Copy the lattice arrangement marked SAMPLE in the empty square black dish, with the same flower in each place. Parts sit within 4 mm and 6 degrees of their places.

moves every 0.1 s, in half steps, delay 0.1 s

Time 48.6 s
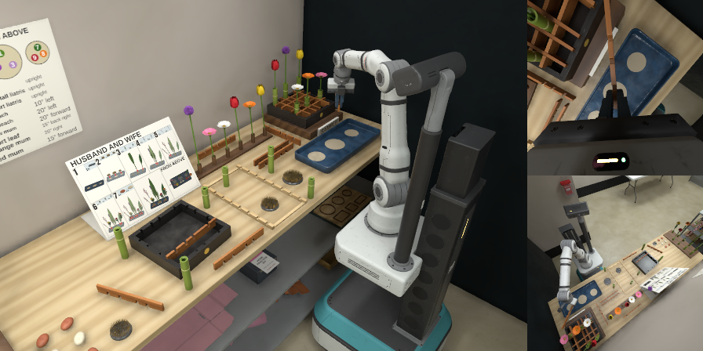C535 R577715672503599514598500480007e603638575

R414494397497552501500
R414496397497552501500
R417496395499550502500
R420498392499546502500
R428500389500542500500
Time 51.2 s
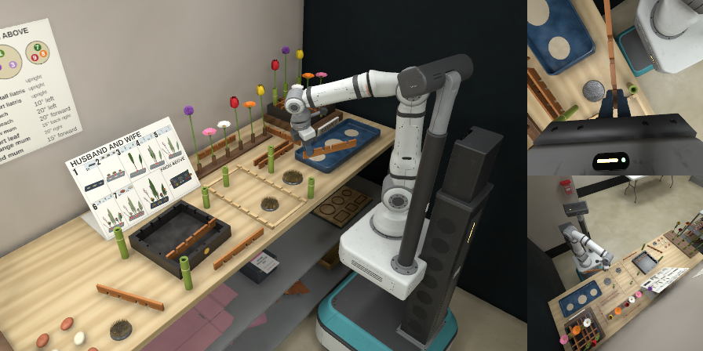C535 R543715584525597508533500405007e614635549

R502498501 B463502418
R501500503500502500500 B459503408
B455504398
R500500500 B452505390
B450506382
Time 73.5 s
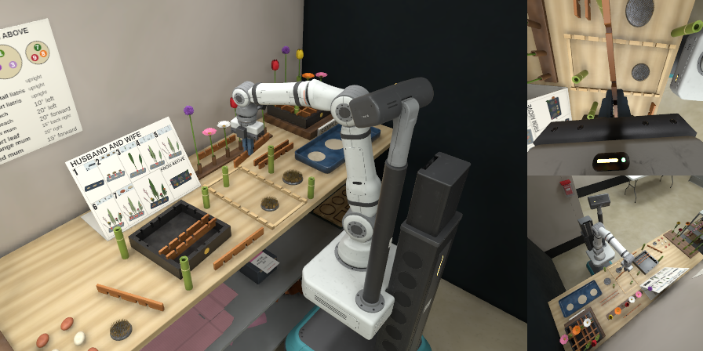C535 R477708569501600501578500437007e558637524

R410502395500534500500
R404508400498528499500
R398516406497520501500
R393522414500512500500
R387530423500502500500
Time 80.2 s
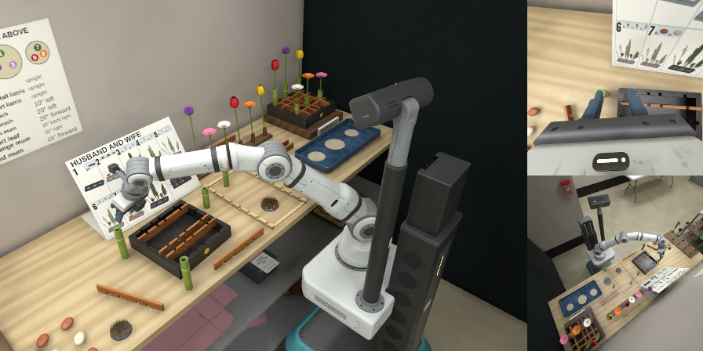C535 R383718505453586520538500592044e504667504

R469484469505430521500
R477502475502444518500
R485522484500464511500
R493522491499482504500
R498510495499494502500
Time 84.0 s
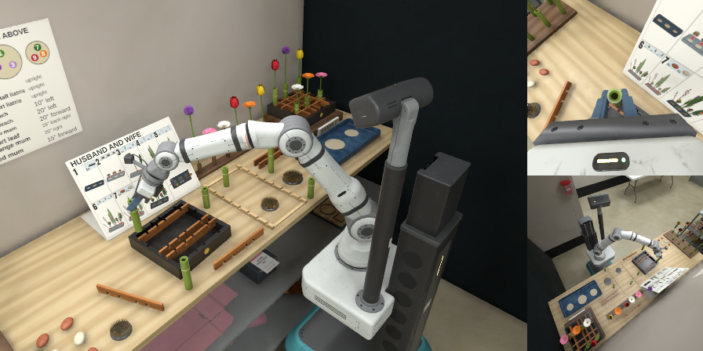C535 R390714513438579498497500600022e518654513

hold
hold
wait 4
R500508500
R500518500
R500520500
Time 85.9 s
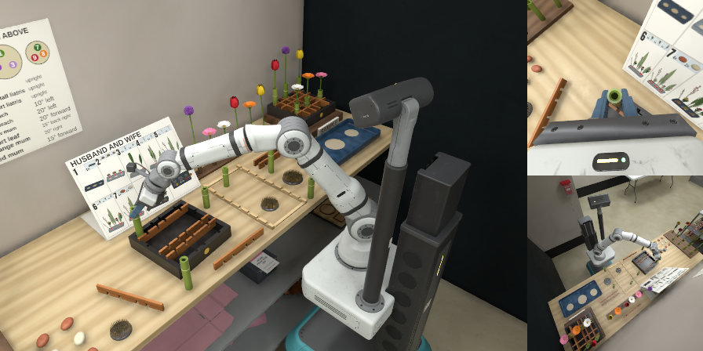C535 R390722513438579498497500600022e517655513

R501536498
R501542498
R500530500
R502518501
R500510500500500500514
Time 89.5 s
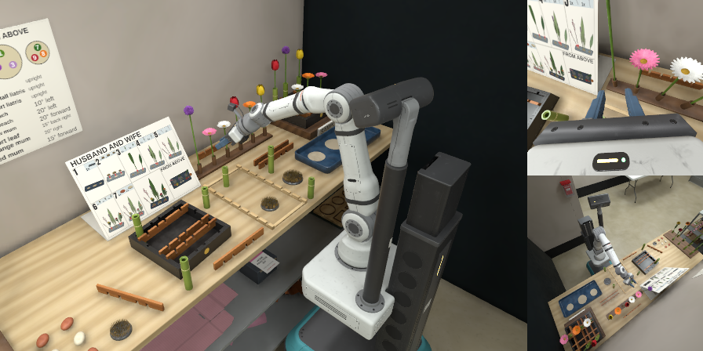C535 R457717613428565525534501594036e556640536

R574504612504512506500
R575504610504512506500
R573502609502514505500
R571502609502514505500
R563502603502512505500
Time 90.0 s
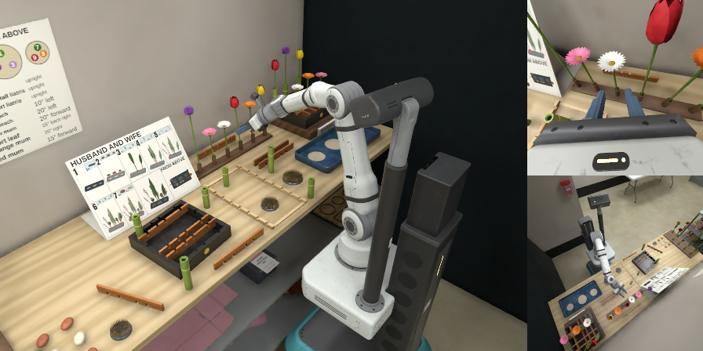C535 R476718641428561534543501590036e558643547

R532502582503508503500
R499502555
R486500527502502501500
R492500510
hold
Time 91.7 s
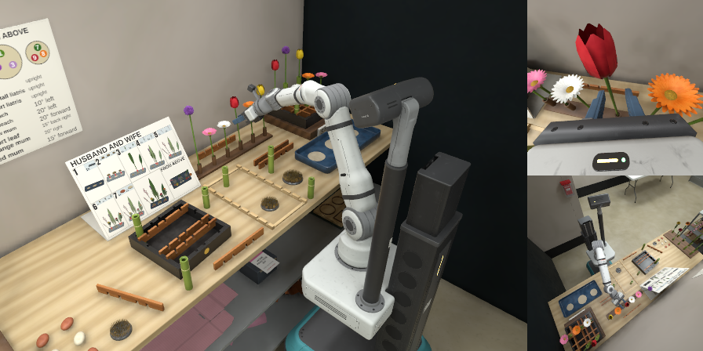C535 R467719659428559538547500588036e551650561

R500498500
R500500500500500500464
hold
hold
hold
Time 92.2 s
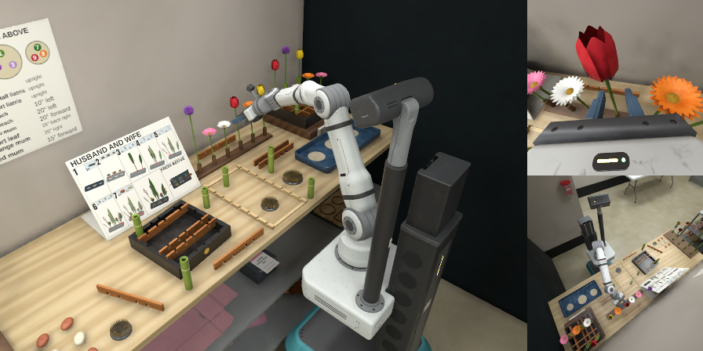C535 R467719659428559538547500588026e551651561

hold
hold
hold
hold
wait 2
R499472502
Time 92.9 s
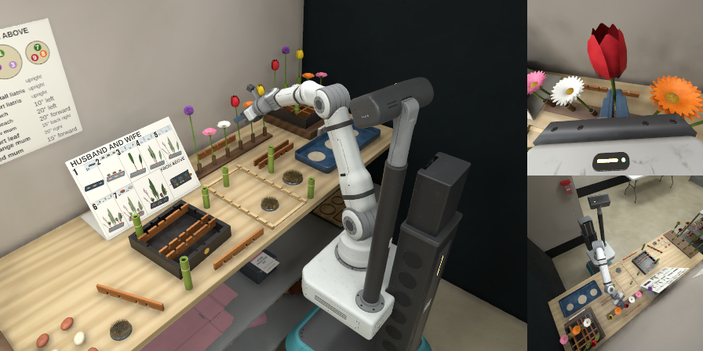C535 R467719659428559538547500588004e551650561

R497442501
R496420499
R495418490499498497500
R492416463495488490500
R492414429492476482500
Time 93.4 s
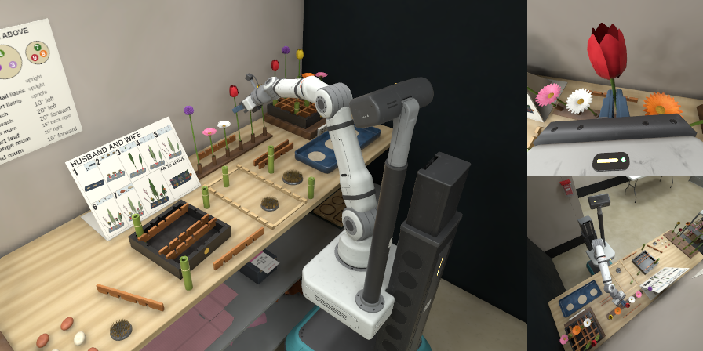C535 R466701657429561535544500590004e553648556

R489422402491468478500
R482428385492464476500
R472438377493464478500
R465446373494464481500
R457456372497464486500
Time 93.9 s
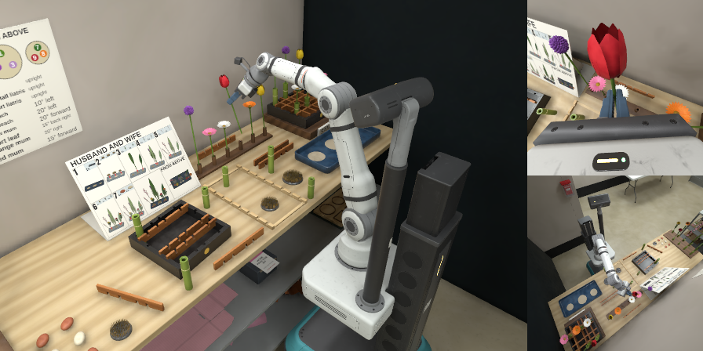C535 R461683628436576511516500599004e553644546

R451464372499464491500
R444474371499464496500
R440482372498464499500
R436486372497466501500
R436488372499468504500
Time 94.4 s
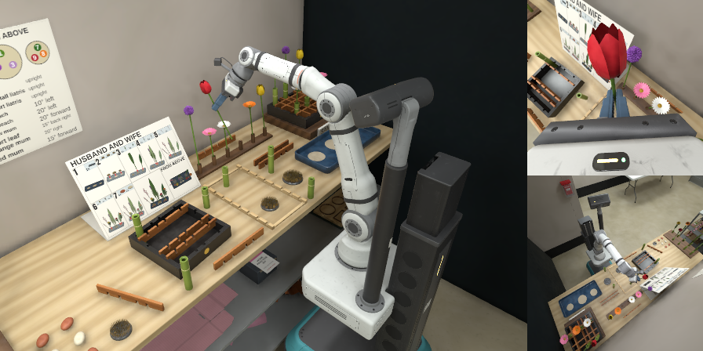C535 R448677599439579493489500599004e551642538

R436490372498470506500
R437494373497472508500
R436496372496472511500
R436498372495474513500
R437502373492478516500
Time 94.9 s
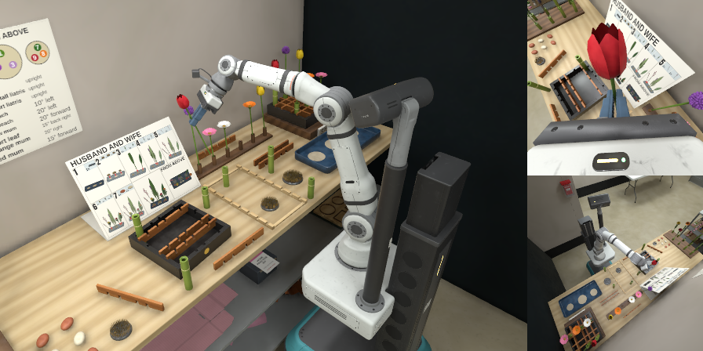C535 R432675567438575476464500593004e547641531

R437506373489480519500
R439508374487482523500
R439510376487486525500
R440518385487488523500
R440528402489490517500
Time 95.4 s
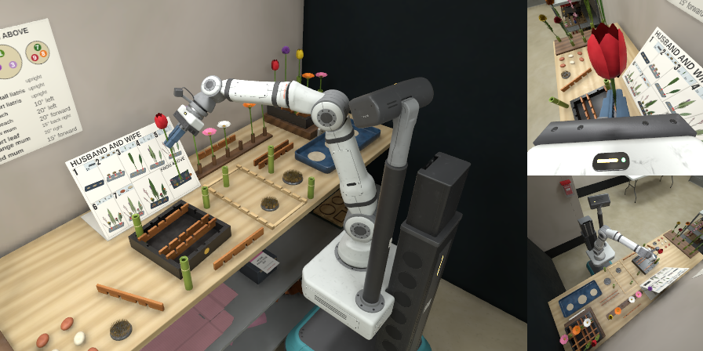C535 R416677534431560460450500587004e544641525

R450534433494494511500
R462532463496498505500
R482520485
hold
hold
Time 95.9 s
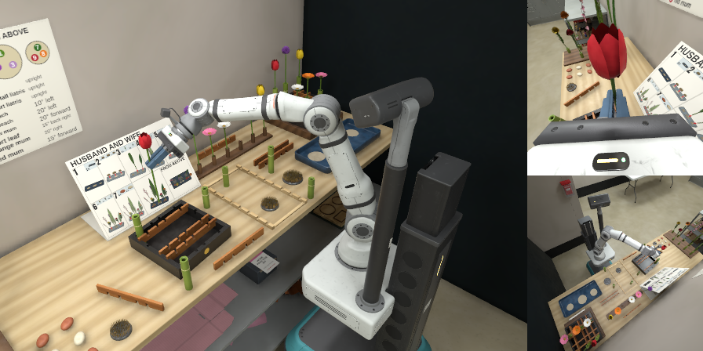C535 R407684522429554455447500585004e538643524

hold
hold
hold
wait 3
R479500486499500502500
R456502474
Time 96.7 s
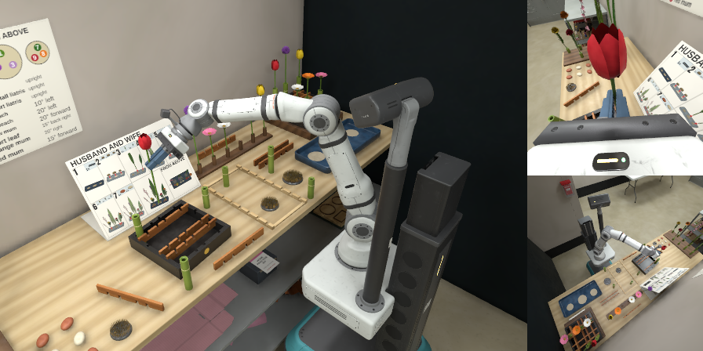C535 R406683521428553455447500585004e537644524

R441504464
R441504464
R445504465499500502500
R451510470
R468516482
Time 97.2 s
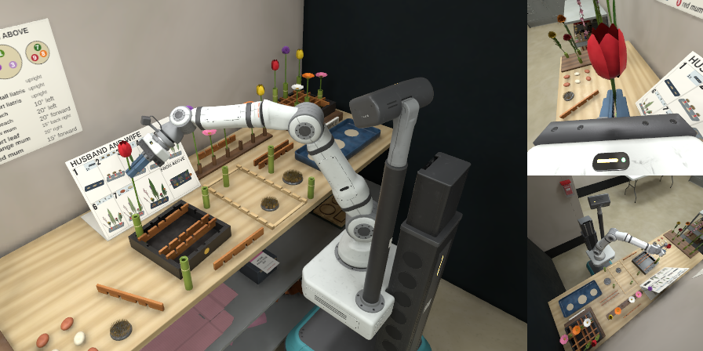C535 R391685512428553455447500585004e525650522

R486522493
R498524499
R500526500
R500516500
hold
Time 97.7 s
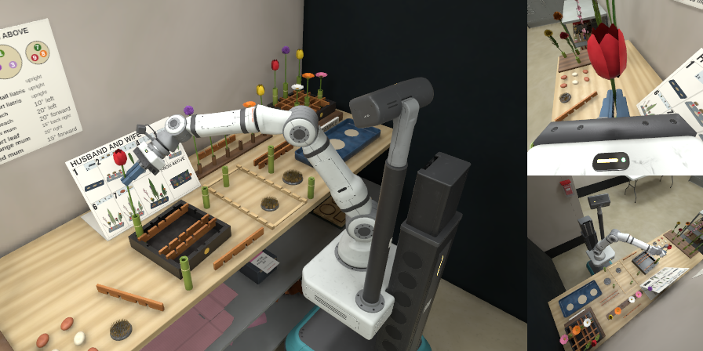C535 R389691511428553455447500585004e523651522

R503500499
hold
R500504500500500500509
R500522500
R499544502498500499500
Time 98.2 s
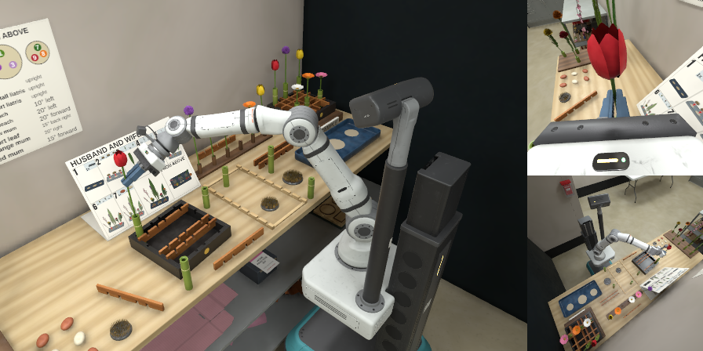C535 R389694511428553455447500585005e523651522

R499562502
R499570504497500501509
R499572502497500501500
R501570503498500499500
R501560503498500499509
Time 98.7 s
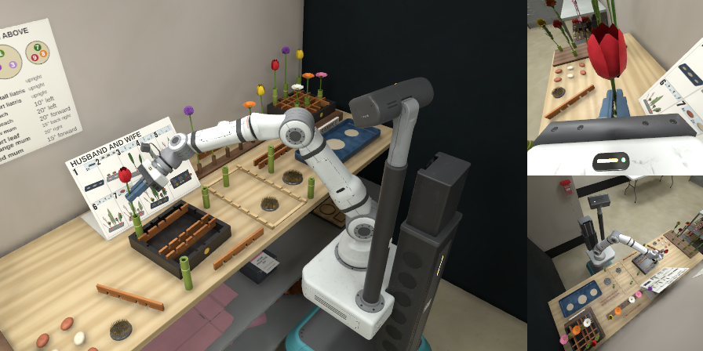C535 R389710512428552454447502585005e520653523

R499548502498500499500
R499530502
R500514500500500500521
R502504501
hold
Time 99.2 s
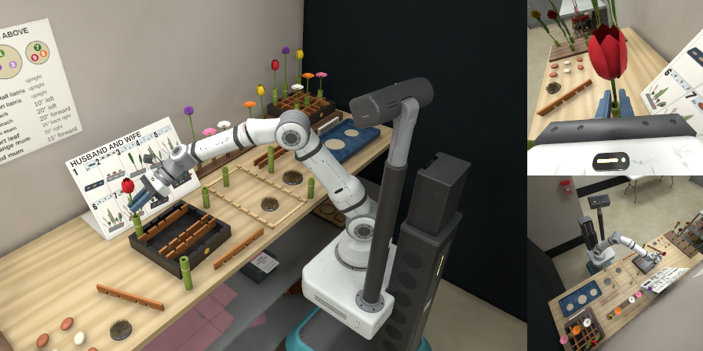C535 R389717512428551453447503585026e518655524

R500500500
hold
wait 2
R523500513
R547500530
R563496544500504500500
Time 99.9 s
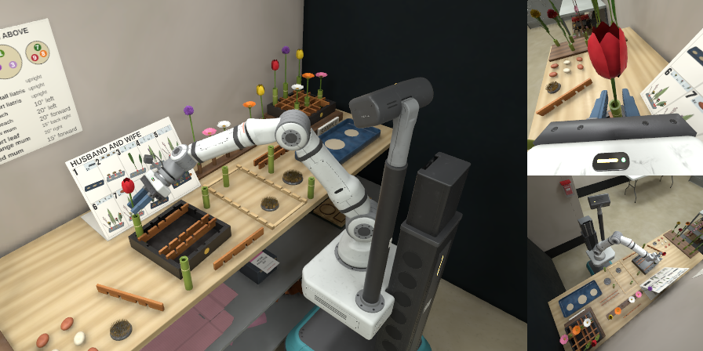C535 R392718514428551453447503585026e521653525

R564496551501508496500
R560490569503518492500
R555482588503532486500
R548476609503548480500
R541470621503560475500
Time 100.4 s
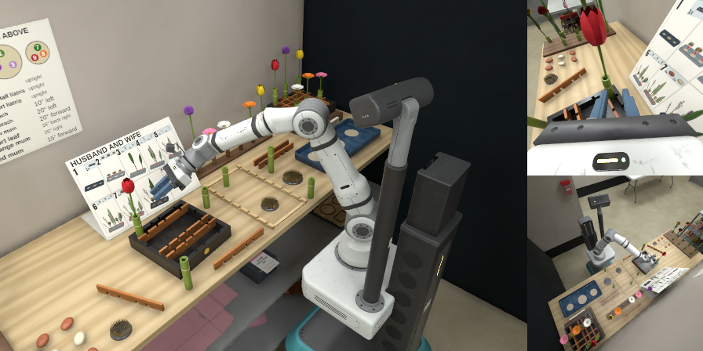C535 R407715531425557467462505593026e536645526

R538468624501566475500
R537470622498566476500
R541474621494566476500
R546478625490568475500
R552482627487570476500
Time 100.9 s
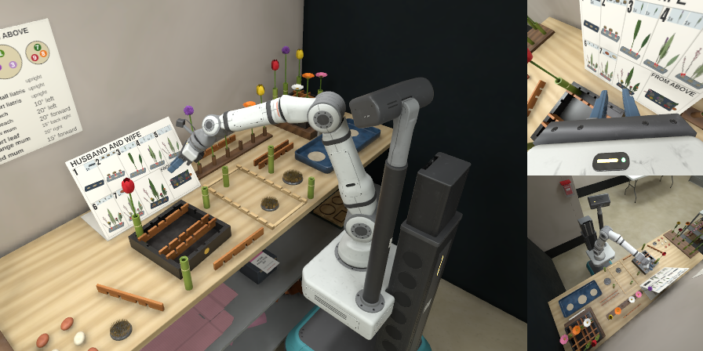C535 R419707566434574509525510596026e543642527

R554484626485570477500
R557488625482570481500
R558492621481570482500
R561498620478572486500
R562500618476572489500
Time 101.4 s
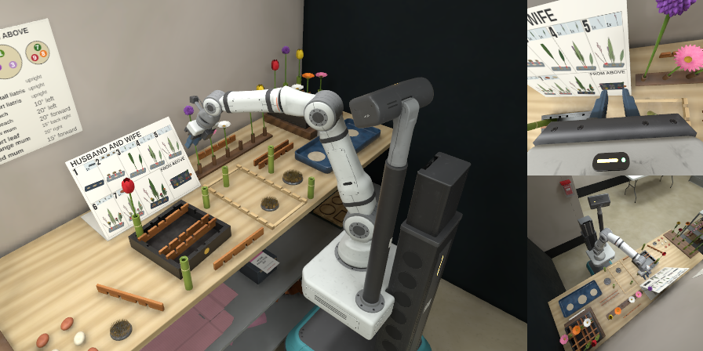C535 R434705597460587529577515562026e539645535

R564500617475572493500
R563500614474570495500
R561500614473570499500
R559502613473570503500
R559502613474570508500
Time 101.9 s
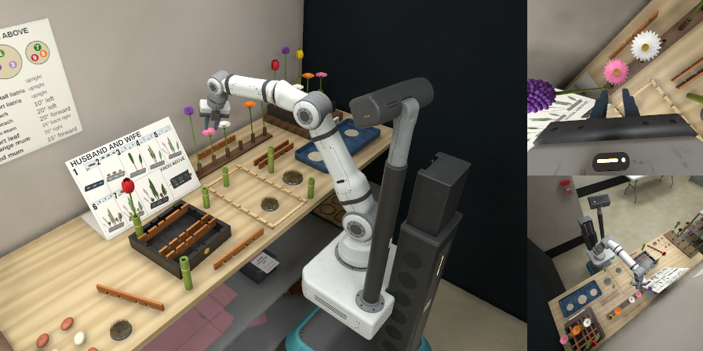C535 R448705623479594526598520507026e533653551

R557502612477570511500
R551510616478570513500
R544522618480568514500
R524546611484554514500
R501572596492538510500
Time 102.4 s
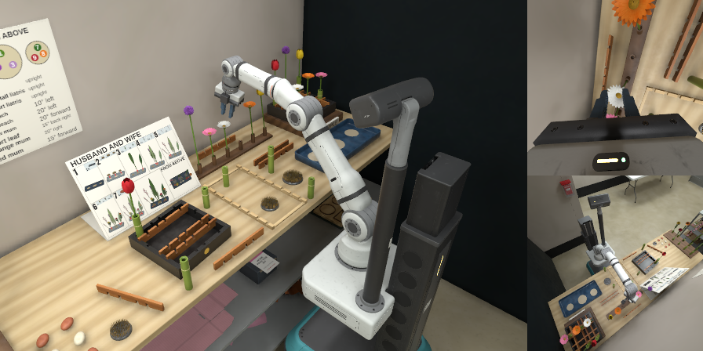C535 R462709655482597518578525442026e529670573

R484590573496520505500
R479596552499508504500
R478594532501502503500
R479588522502502501500
R483576517
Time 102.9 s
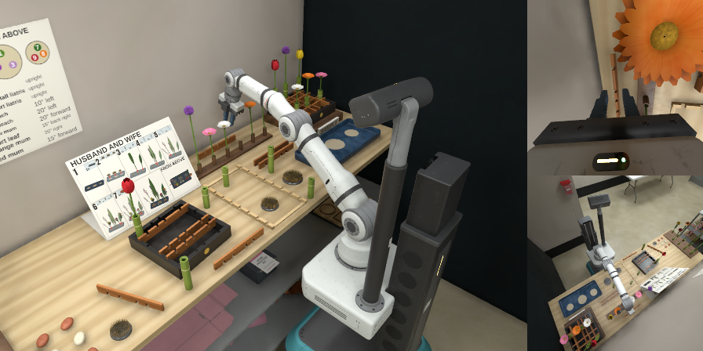C535 R458731668481597517571526434026e524687583

R486562514
R494534506
hold
hold
hold
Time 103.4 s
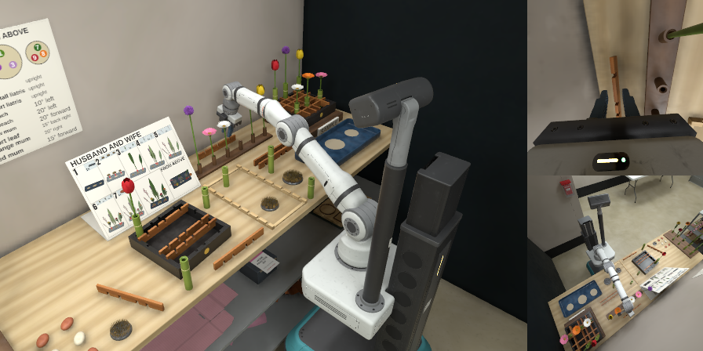C535 R455742670481597518571526434026e522690585

hold
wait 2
R497520503
R494538506
R491552507
R491548507
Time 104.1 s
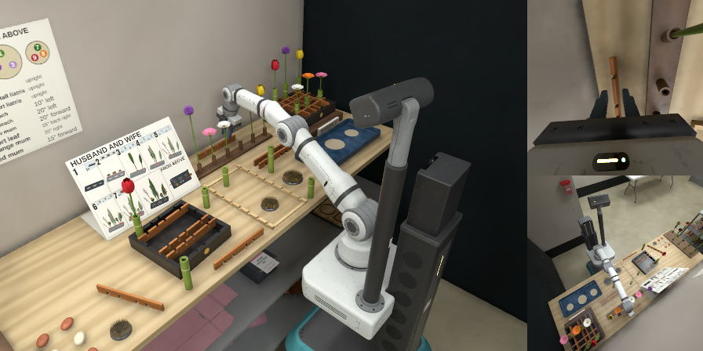C535 R454748671481597518571526434026e521693586

R491542507
R494534506
R497518503
hold
R500500500
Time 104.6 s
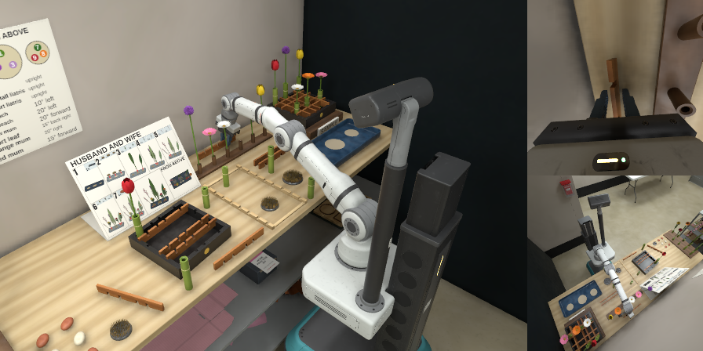C535 R453755672481597518571526434026e520697587

R500500500500498500474
hold
hold
hold
hold
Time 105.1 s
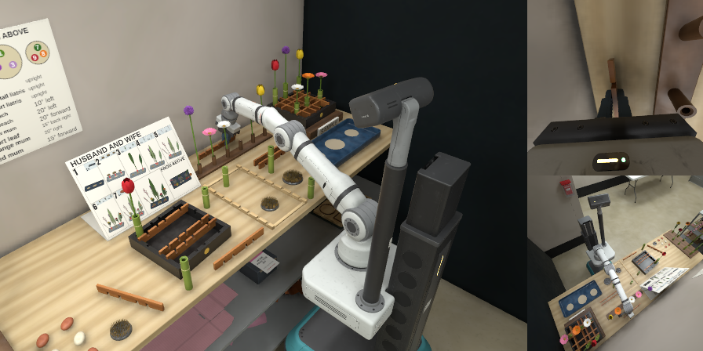C535 R453755672481597518571526435007e520697587

hold
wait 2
R506474494
R509444488
R503414486500492506500
R493406485500486511500
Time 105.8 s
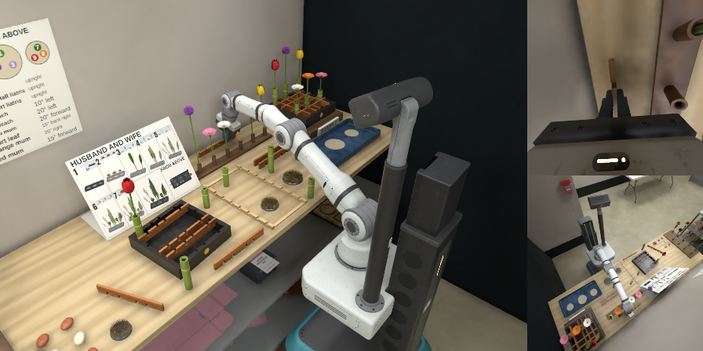C535 R454745670479596517572527436007e522692586

R492400482498486512500
R494396476495492513500
R503398474490504509500
R514400467485516507500
R528406459478530503500
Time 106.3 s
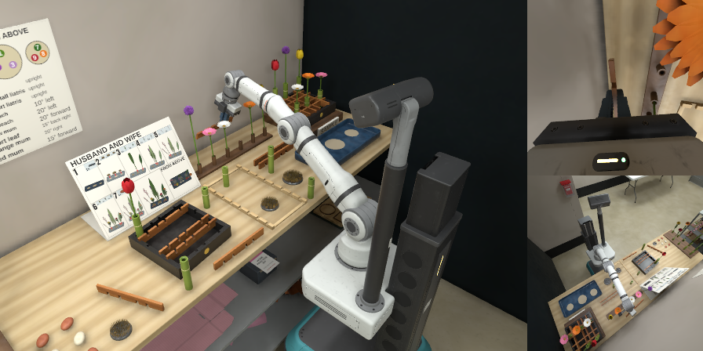C535 R453720664470595512570530435007e524688585

R539414450475538497500
R547430436474538490500
R550444420475532482500
R550466408476522472500
R549488401479512465500
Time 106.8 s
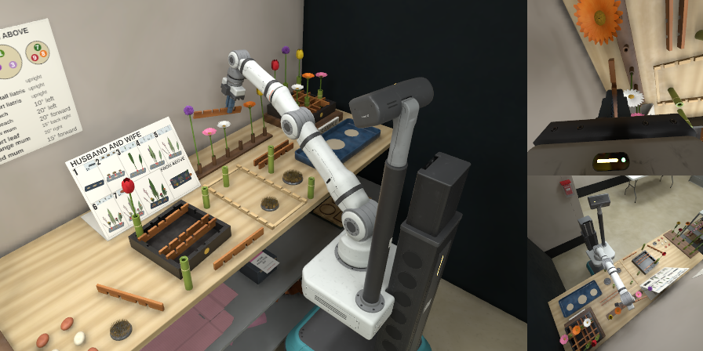C535 R463703650480598500551511414007e528676578

R540506395482504462500
R530514394486498463500
R513522394490496469500
R498524395494494476500
R484524396497492484500
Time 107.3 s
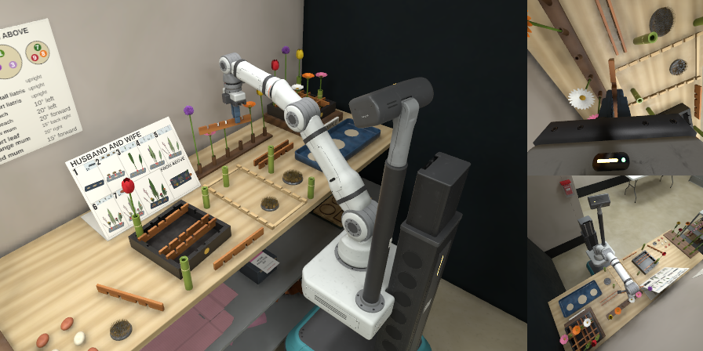C535 R471706623509599488548485414007e529661562

R474526401499490491500
R464528404499490496500
R459526407503488499500
R454526409503488503500
R452526410504488506500
